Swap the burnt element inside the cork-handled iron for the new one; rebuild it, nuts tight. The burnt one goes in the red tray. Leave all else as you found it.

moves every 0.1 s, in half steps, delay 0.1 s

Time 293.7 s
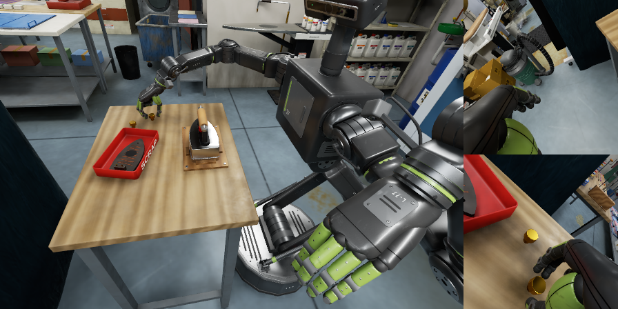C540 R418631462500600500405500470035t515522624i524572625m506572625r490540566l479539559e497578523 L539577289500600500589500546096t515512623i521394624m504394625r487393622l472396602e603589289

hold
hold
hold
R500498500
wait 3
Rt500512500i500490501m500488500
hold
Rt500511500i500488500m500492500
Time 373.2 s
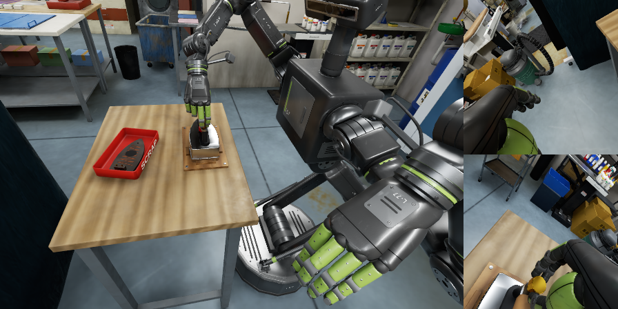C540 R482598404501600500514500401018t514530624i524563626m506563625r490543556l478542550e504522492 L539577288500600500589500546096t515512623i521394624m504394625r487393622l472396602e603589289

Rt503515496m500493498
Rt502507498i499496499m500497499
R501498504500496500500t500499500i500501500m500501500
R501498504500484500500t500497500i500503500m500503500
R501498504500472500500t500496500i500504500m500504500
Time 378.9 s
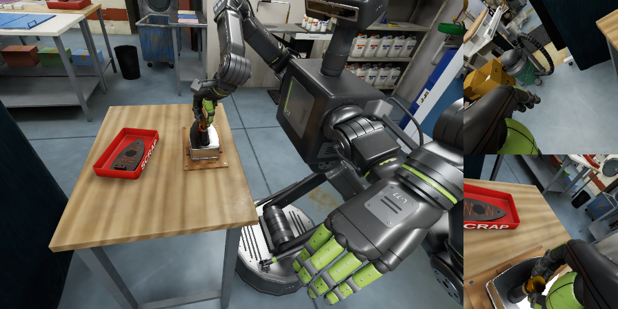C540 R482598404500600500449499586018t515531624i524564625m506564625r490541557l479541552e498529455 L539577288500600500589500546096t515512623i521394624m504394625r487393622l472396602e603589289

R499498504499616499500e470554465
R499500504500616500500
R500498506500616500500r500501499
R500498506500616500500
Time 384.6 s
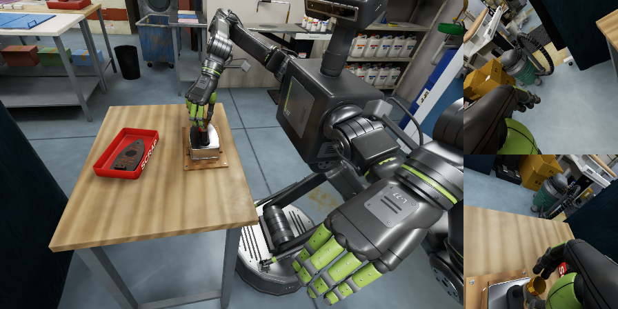C540 R482598404500600500453500412032t515524624i524570625m506571625r490540566l478539559e492547503 L539577288500600500589500546096t515512623i521394624m504394625r487393622l472396602e603589289

Rt500505499i499498500m500497499r500500499
Rt500504500i500496500m500495500r499500500
Rt500503500i500496500m500495500
Rr500500501
R501500504500502500500i500499499m500499499
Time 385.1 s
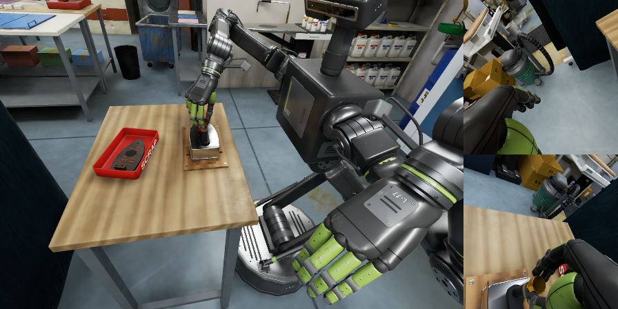C540 R482598404500600500453500412021t515529624i524565626m506565626r490540566l478539560e492547503 L539577289500600500589500546096t515512623i521394624m504394625r487393622l472396602e603589289

R501500504500520500500t501509498i500497499m500497498r500500498l501500498
R501500504500542500500t501515496i499493498m500493497r500500497e507468481
R501500501500566500500t501514495i499492498r500500497l501500497
R501498501500586500500t502515496i498491498m499491497r500500497
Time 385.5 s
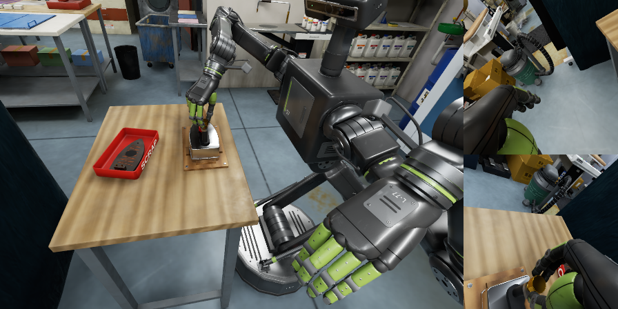C540 R482598405500600500435500424019t515531624i524565625m506565625r490540564l479539558e493542499 L539577289500600500589500546096t515512623i521394624m504394625r487393622l472396602e603589289

R501498501500602500500t502514496r500500497l501500498e508438414
R499498501500610500500r500500497l500500498
R499498501500616500500r500500497l500500498e515448384
R500498503500618500500
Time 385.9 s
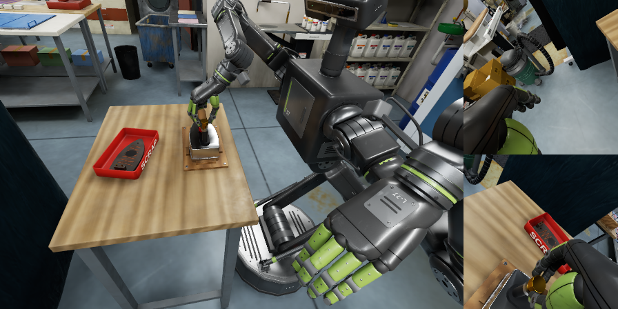C540 R482598404500600500400500491018t515531624i523564625m505563625r490540560l479540555e495530478 L539577288500600500589500546096t515512623i521394624m504394625r487393622l472396602e603589289

R500498503500616500500t502515495r500501497l500501498
R500500503500616500500e514494402
R499500504500616500500
R499498504500616500500r499501499l500501498
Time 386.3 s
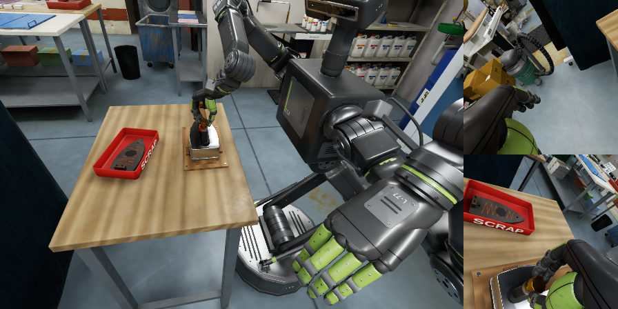C540 R482598404500600500429500571018t515530624i523564625m505563625r490541557l479540553e498528458 L539577288500600500589500546096t515512623i521394624m504394625r487393622l472396602e603589289

R500498503500614500500e485540449
R500500503500616500500e468558469
R499500504500616500500t501516495m501494498r500501499
R500500506500616500500
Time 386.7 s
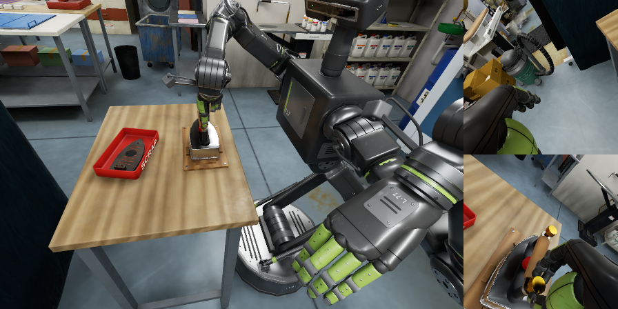C540 R482598404500600500508500600018t515530624i523564625m505563625r490542557l478541551e493537450 L539577289500600500589500546096t515512623i521394624m504394625r487393622l472396602e603589289

R501500504500614500500
R500500506499614501500
R500500506499616501500
R500500506499616501500
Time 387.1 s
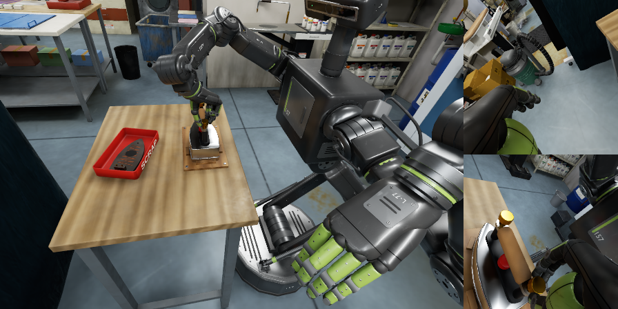C540 R482598404500600500581500559018t513530624i523563625m507563625r490542556l478541551e490540456 L539577288500600500589500546096t515512623i521394624m504394625r487393622l472396602e603589289

R501500504499616501500t504517495i499493498r500501500
R501500504499616501500
R501500504497616500500
R501500504497618500500e530460596
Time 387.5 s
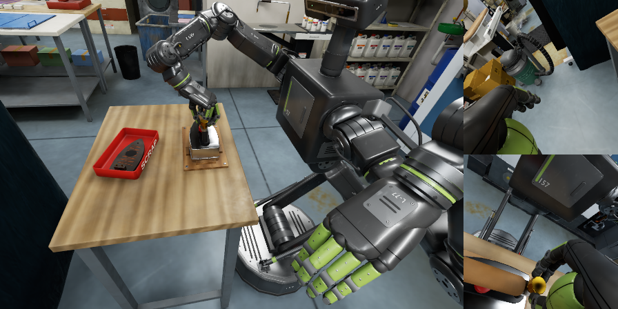C540 R482598404500600501597500477018t513530624i523563625m507563625r490543556l478541551e490537474 L539577289500600500589500546096t515512623i521394624m504394625r487393622l472396602e603589289

R501500504499618501500
R503500506499616501500t505516495m499493497e549454581
R503500506499604501500e551458563
R501498504499582501500e545462540
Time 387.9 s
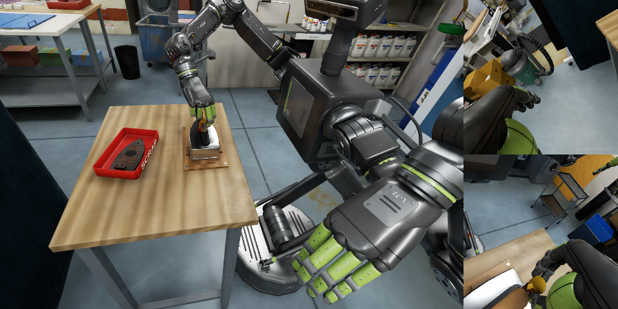C540 R482598404501600501545500411018t514530624i524564625m506563625r490543556l478541551e499527490 L539577289500600500589500546096t515512623i521394624m504394625r487393622l472396602e603589289

R501498504497552503500
R501498504497524503500
hold
hold
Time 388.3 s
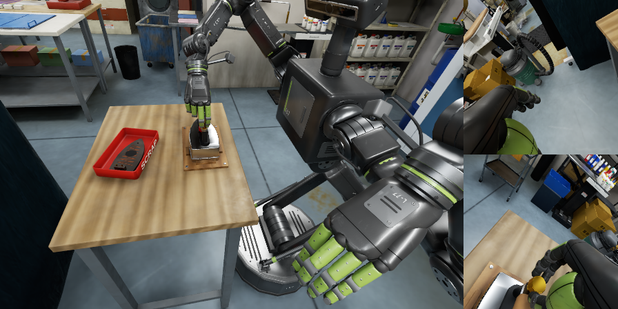C540 R482598405501600500514500401018t515530624i524564625m506563625r490543556l478541551e504523493 L539577288500600500589500546096t515512623i521394624m504394625r487393622l472396602e603589289

R503498503501498501500t503513497i499493498m500494498
R503498503501494501500t501505499i500497499m500498499
R503498503500482500500t500499500i500501500m500501500
R503500503500466500500t500497500i500503500m500503500
